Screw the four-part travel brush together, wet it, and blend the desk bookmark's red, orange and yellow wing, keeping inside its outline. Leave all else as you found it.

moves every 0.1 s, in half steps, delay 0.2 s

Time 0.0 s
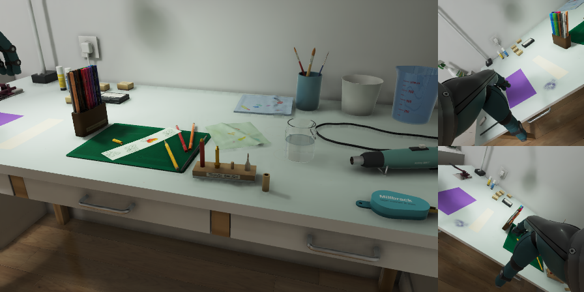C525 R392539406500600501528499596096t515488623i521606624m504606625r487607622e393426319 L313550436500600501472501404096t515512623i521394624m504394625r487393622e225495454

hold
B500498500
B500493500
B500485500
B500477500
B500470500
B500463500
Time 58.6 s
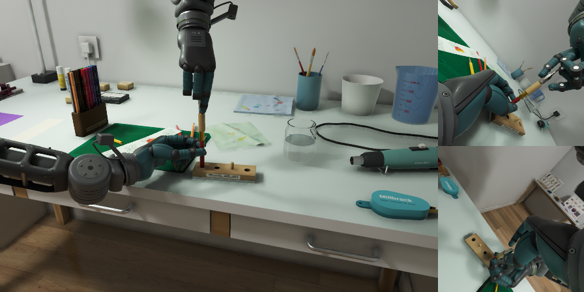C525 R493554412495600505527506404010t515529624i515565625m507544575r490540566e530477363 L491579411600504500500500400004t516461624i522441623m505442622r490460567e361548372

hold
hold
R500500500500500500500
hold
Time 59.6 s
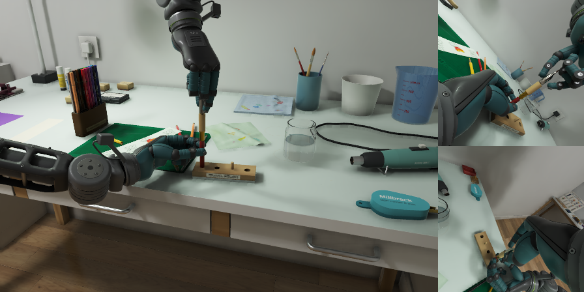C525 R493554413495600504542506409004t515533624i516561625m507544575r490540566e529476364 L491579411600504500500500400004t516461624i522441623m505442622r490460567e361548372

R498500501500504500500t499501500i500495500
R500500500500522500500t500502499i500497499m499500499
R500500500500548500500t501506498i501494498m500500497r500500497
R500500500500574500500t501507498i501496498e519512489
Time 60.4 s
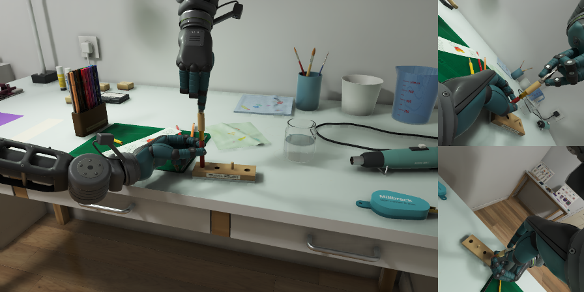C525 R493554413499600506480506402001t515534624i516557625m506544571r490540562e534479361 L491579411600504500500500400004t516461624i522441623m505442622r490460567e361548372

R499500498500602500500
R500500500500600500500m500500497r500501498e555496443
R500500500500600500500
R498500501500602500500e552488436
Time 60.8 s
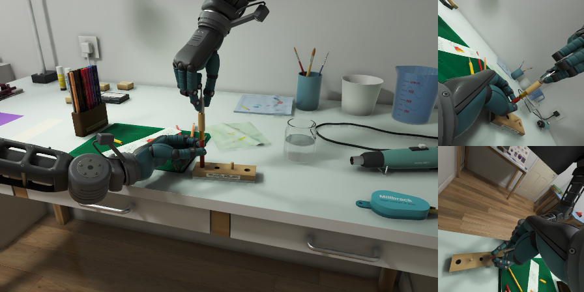C525 R493554413504600505421507439001t515534624i516557625m506544568r490541559e544480351 L491579411600504500500500400004t516461624i522441623m505442622r490460567e361548372

R497500499500602500500
R500500500500602500500e540480439
R500500500501600502500
R500500500501594502500e524464456
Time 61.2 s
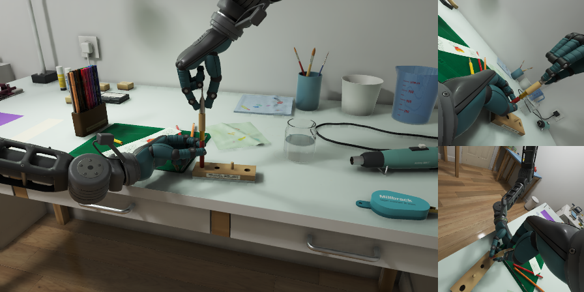C525 R493554413507600501400507504001t515534624i516556625m506544566r490541558e553477339 L491579411600504500500500400004t516461624i522441623m505442622r490460567e361548372

R498500501501586502500
R498500501500576500500
R498500501500568500500e506480484
R500500500500562500500e507502486
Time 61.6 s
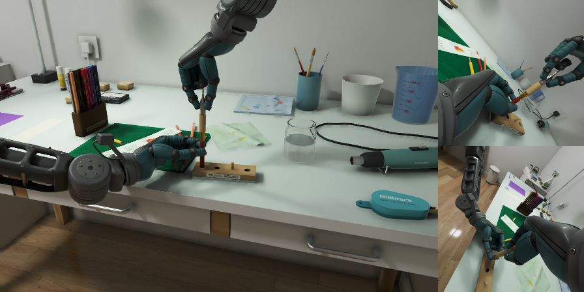C525 R493554413507600498420507560001t515534624i516556625m506544566r490541558e556469333 L491579411600504500500500400004t516461624i522441623m505442622r490460567e361548372

R501500502500560500500
R503500501500560500500t502506499i500497499r500501500
R501500502500564500500m500500501r500500501
R502502499500576500500
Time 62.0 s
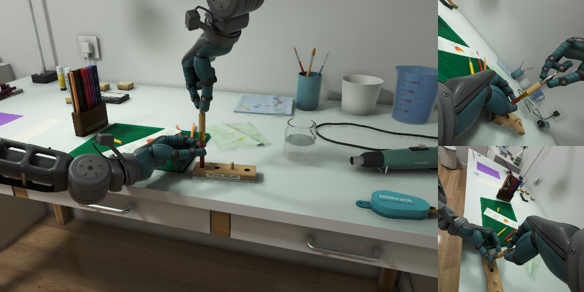C525 R493554413505600495451507587001t515534624i516556625m506544566r490541558e557469331 L491579410600504500500500400004t516461624i522441623m505442622r490460567e361548372

R501502502501588497500
R503500501501596497500t501506498i500495498
R503500501501600497500t501507498i501494498e474512549
R503502501499602498500r500501499
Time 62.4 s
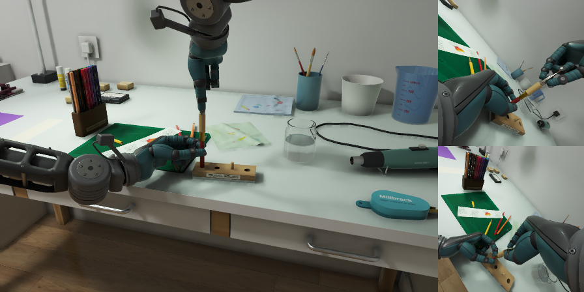C525 R493554413502600493506507600001t516535624i516557625m507545567r490541559e556473334 L491579410600504500500500400004t516461624i522441623m505442622r490460567e361548372

R500502500499602498500m500500499
R500500500499602498500e452514567
R501502497499602498500e450512563
R502500499499602498500e448506559
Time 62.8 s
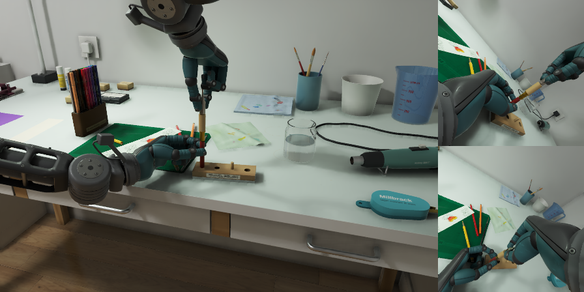C525 R493554413497600494569507572001t516535624i516557625m507545566r490542558e548476346 L491579410600504500500500400004t516461624i522441623m505442622r490460567e361548372

R502500499499602498500
R500500500497602499500e451522547
R499502498497600499500
R499500498499586498500e462496533
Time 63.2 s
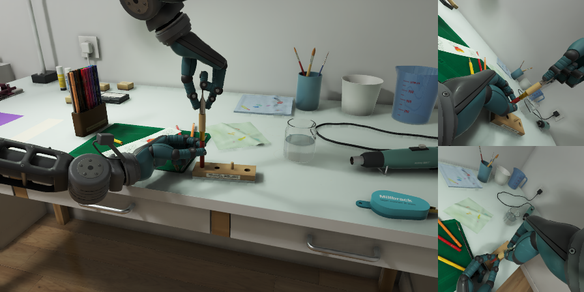C525 R493554412493600498600507501001t515535624i516557625m507545566r490542558e539479356 L491579410600504500500500400004t516461624i522441623m505442622r490460567e361548372

R501500497499566498500e472482524
R502498499499538498500
hold
hold
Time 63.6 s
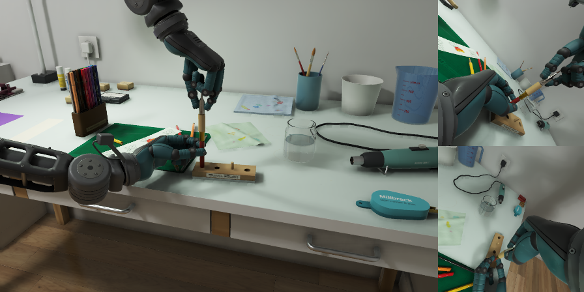C525 R493554412493600500593506463001t516535624i516557625m507545566r490542558e533478361 L491579411600504500500500400004t516461624i522441623m505442622r490460567e361548372

R500500500500500500500
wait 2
Rt501503499i501497499
Rt501500500i500500501
Rt500498500i500502500
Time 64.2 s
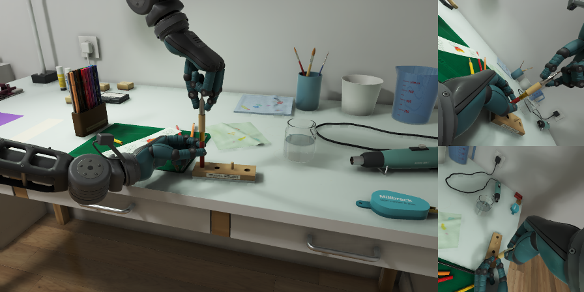C525 R493554412493600500592506462001t516535624i516557625m507545566r490542558e533478361 L491579410600504500500500400004t516461624i522441623m505442622r490460567e361548372

Rt500496500i499504500
Rt500494500i499506499m500500502r500499502
Rm500499505r500499505
Rt499498500r500499505
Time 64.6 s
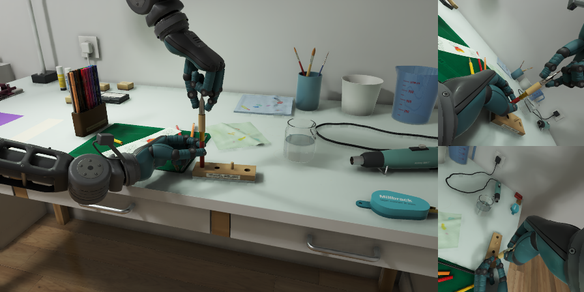C525 R493554412493600500592506462006t516532624i516560626m507545566r490542558e533478361 L491579411600504500500500400004t516461624i522441623m505442622r490460567e361548372

Rm500499505r500499505
R501500502500484500500
R501500502501458502500
R501500502501426502500m500500502r500500501e519476484
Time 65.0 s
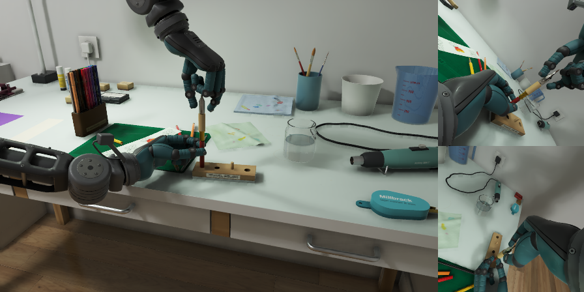C525 R493554412493600500592506462010t515528624i515565625m507543572r490541565e533478361 L491579411600504500500500400004t516461624i522441623m505442622r490460567e361548372

R500502500501398502500
R498500501501382502500e541464461
R500500500501376502500
R498498501501376502500e556470436
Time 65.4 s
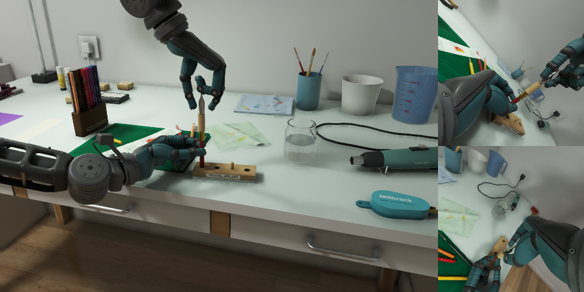C525 R493554412494600496598507517010t515528624i515565625m507543574r490540566e539473356 L491579411600504500500500400004t516461624i522441623m505442622r490460567e361548372

R498500501501376502500
R497500499501376502500e555482424
R497500499502376504500
R498500501502384504500e537484437
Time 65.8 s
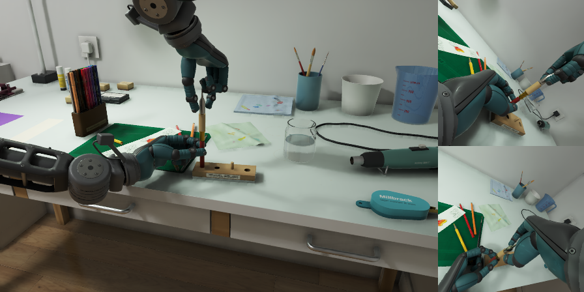C525 R493554413499600493551507586010t515528624i515565625m507543574r490540566e550468343 L491579411600504500500500400004t516461624i522441623m505442622r490460567e361548372

R498500501502400504500
R498498501502412504500e502462481
R500500500502426504500
R501498502501436502500
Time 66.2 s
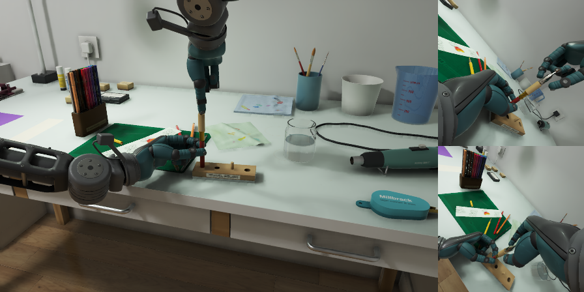C525 R493554412504600494478507597010t515528624i515565625m507543574r490540566e555464334 L491579410600504500500500400004t516461624i522441623m505442622r490460567e361548372

R501500502501442502500e505510496
R499498503501442502500e514548491
R500500500500440500500
R499500498500432500500
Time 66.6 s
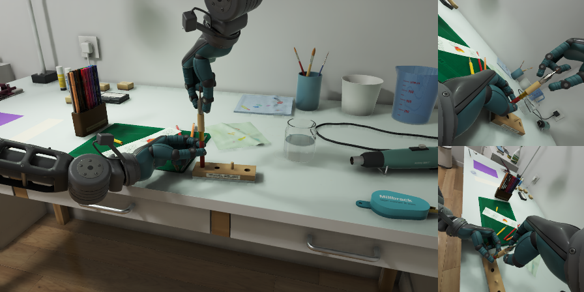C525 R493554413505600497438506578010t515528624i515565625m507543574r490540566e556464333 L491579411600504500500500400004t516461624i522441623m505442622r490460567e361548372

R500498500501426502500
R502500499501418502500
R501500497501406502500
R499500498501394502500e467530557
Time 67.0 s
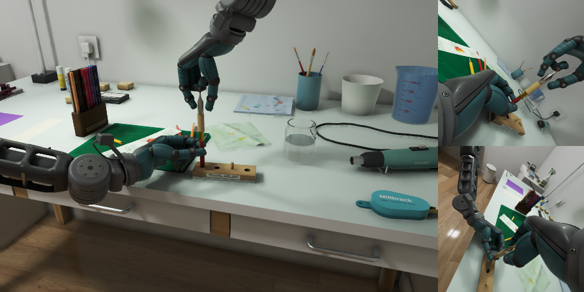C525 R493554412506600499409506542010t515528624i515565625m507543574r490540566e556474334 L491579411600504500500500400004t516461624i522441623m505442622r490460567e361548372

R500500500503384501500
R501500502503378501500e442512580
R500502500502376499500
R500500500502374499500e432502576
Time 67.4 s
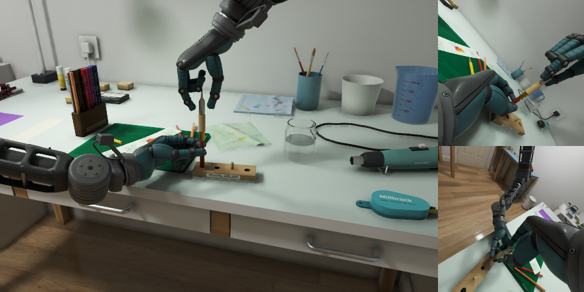C525 R493554412505600504405506469010t515528624i515565625m507543574r490540566e548480346 L491579411600504500500500400004t516461624i522441623m505442622r490460567e361548372

R502502499502374499500
R503500501501374497500e438490555
R503502501501376497500
R503500503501382497500e456478534
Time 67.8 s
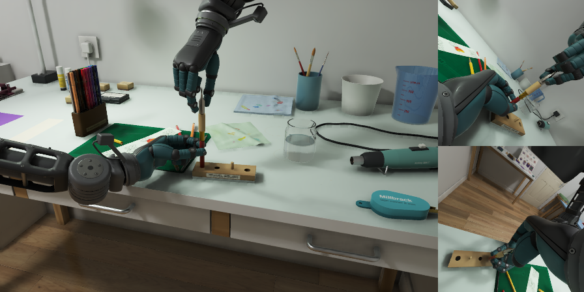C525 R492554412498600507461506408010t515528624i515565625m507543574r490540566e536480359 L491579411600504500500500400004t516461624i522441623m505442622r490460567e361549372

R505500502501398497500
R503500503501422497500
R503502501501458497500
hold
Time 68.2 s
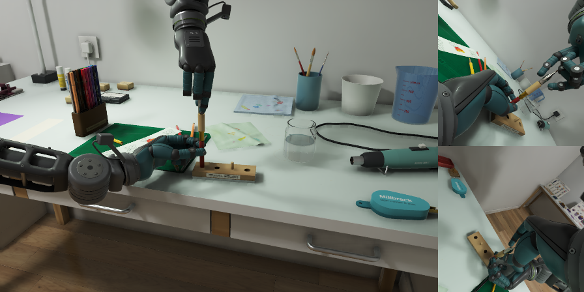C525 R493554412495600504540506409010t515528624i515565625m507543574r490540566e529477364 L491579411600504500500500400004t516461624i522441623m505442622r490460567e361548372

R502498499502498499500
hold
R500500500
hold
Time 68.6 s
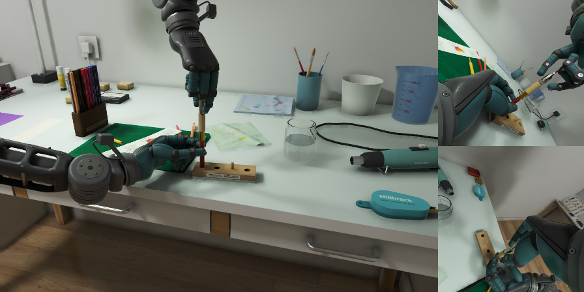C525 R493554412495600504547506412010t515528624i515565625m507543574r490540566e529476364 L491579411600504500500500400004t516461624i522441623m505442622r490460567e361548372

hold
Rt500503500i500499500
Rt500505500i500496500
R501500502t500505500
Rt500505500i500496500
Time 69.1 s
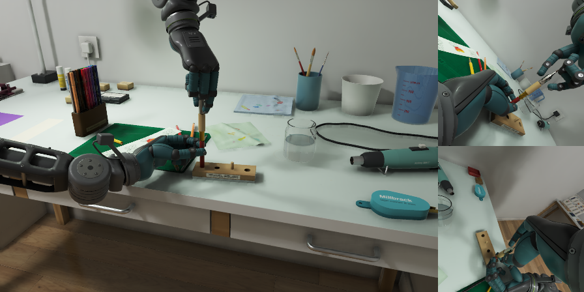C525 R493554412495600505546506412009t515530624i515564625m507543574r490540566e529476364 L491579411600504500500500400004t516461624i522441623m505442622r490460567e361548372

Rt500505500i500496500
Rt500505500i500496500
Rt500501500i500498500
Rt501504498i501495498m500500499r500500499
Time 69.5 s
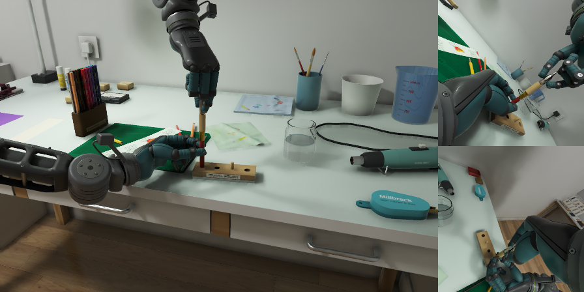C525 R493554412495600505546506412001t515535625i516560626m507543574r490540566e529476364 L491579410600504500500500400004t516461624i522441623m505442622r490460567e361548372

Rt501507497i501494497m500500497r500500497
Rt501509498i501493498
R501500502m500500497r500500497
Rt500507498m500500497r500500497
Rm500500497
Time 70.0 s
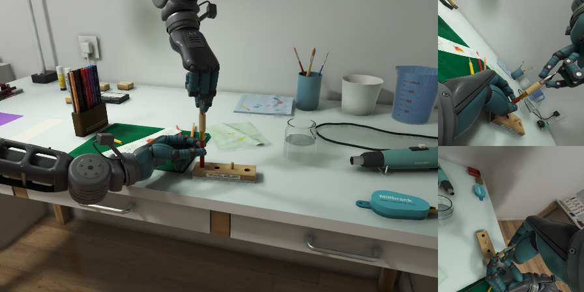C525 R493554413495600505546506412000t515536625i516559625m507543571r490540563e529476364 L491579410600504500500500400004t516461624i522441623m505442622r490460567e361548372

R500500500500516500500m500500497r500500497e500500500
R499500498500540500500
R500500500500568500500t501507498m500500497r500501498
R497500499500586500500e520512486
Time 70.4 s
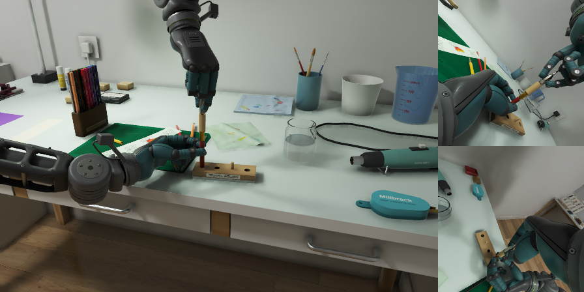C525 R493554413496600505536506407000t514536624i516559625m507543568r490540559e529477364 L491579411600504500500500400004t516461624i522441623m505442622r490460567e361548372

R497500499498596501500
R498500501500600500500
R500500500500602500500e544508466
R499500498500600500500
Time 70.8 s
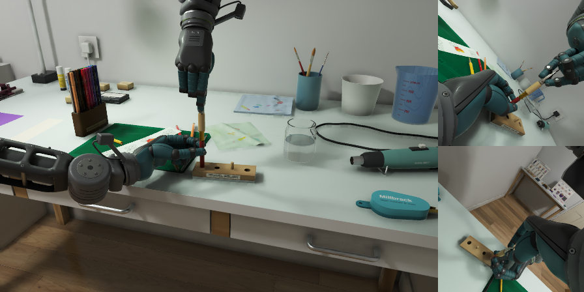C525 R493554413500600507473506404000t514536624i516559625m507543566r490541558e535480360 L491579411600504500500500400004t516461624i522441623m505442622r490460567e361548372

R500498500500600500500
R500500500498600501500e554498442
R498500501500600500500
R498500501500600500500
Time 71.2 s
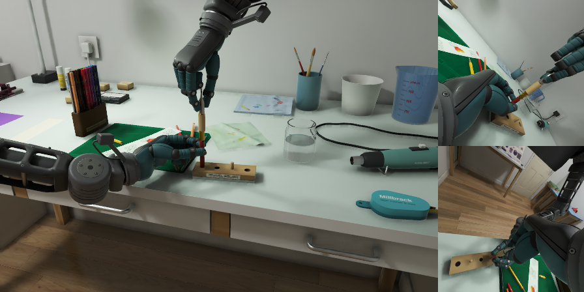C525 R493554413504600505418506443000t514536624i516559625m507543565r490541558e545480350 L491579411600504500500500400004t516461624i522441623m505442622r490460567e361548372

R499500498500602500500e547484436
R499500498500602500500
R500500500500598500500e529464449
R498500501500592500500
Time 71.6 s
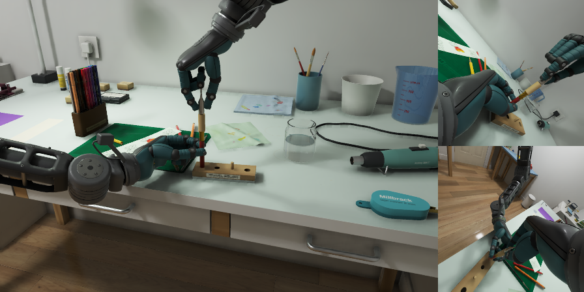C525 R493554413507600501401507510000t514536624i516558625m507543565r490541558e554477338 L491579410600504500500500400004t516461624i522441623m505442622r490460567e361548372

R500500500500582500500
R500498500500574500500t503507498m500501500r500501500
R500500500500566500500e502470490
R500500500500562500500e503488492
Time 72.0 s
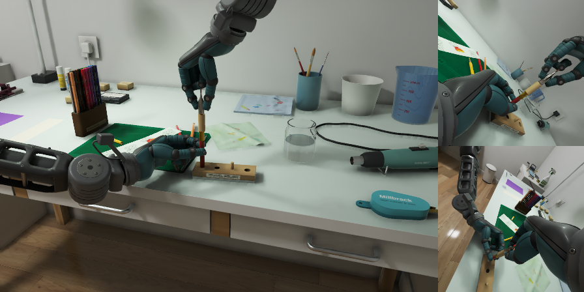C525 R493554413506600497423507563000t514536624i516558625m507544565r490542558e557469332 L491579410600504500500500400004t516461624i522441623m505442622r490460567e361549372

R500502500500562500500
R501502502499564498500
R501500502499572498500
R503500501499582498500
